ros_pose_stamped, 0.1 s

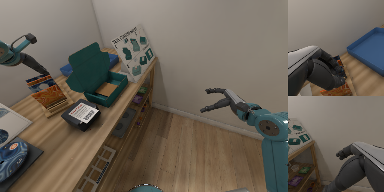R 446 -335 126, 53 50 -69, 78 -61 15, 96, tips 15 -12 123, 21 106 124, 4 106 125. L 640 374 220, 30 -19 -93, -67 -74 -7, 17, tips 15 -31 125, 21 -62 125, 4 -63 125. Base. Camera 179 -11 484, 68 -10 -73, -14 -99 0
right_pose: {position: {x: 0.4456, y: -0.3352, z: 0.1261}, orientation: {x: -0.813, y: -0.428, z: -0.381, w: 0.106}}
right_gripper: {position: 0.0960}
right_thumb: {thumb_x: 0.0150, thumb_y: -0.0120, thumb_z: 0.1231}
right_index: {index_x: 0.0212, index_y: 0.1056, index_z: 0.1243}
right_middle: {middle_x: 0.0040, middle_y: 0.1063, middle_z: 0.1253}
left_pose: {position: {x: 0.6400, y: 0.3735, z: 0.2195}, orientation: {x: 0.914, y: -0.362, z: 0.178, w: 0.034}}
left_gripper: {position: 0.0167}
left_thumb: {thumb_x: 0.0154, thumb_y: -0.0308, thumb_z: 0.1246}
left_index: {index_x: 0.0214, index_y: -0.0624, index_z: 0.1252}
left_middle: {middle_x: 0.0042, middle_y: -0.0627, middle_z: 0.1251}
base: {forward: 0.0000, left: 0.0000, turn_left: 0.000}

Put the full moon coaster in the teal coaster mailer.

right_pose: {position: {x: 0.4458, y: -0.3355, z: 0.1260}, orientation: {x: -0.813, y: -0.428, z: -0.381, w: 0.106}}
left_pose: {position: {x: 0.6679, y: 0.4155, z: 0.1967}, orientation: {x: 0.897, y: -0.400, z: 0.190, w: 0.006}}
left_gripper: {position: 0.0168}
left_thumb: {thumb_x: 0.0155, thumb_y: -0.0308, thumb_z: 0.1246}
left_index: {index_x: 0.0214, index_y: -0.0626, index_z: 0.1252}
left_middle: {middle_x: 0.0042, middle_y: -0.0623, middle_z: 0.1255}
base: {forward: 0.0000, left: -0.0001, turn_left: 0.000}
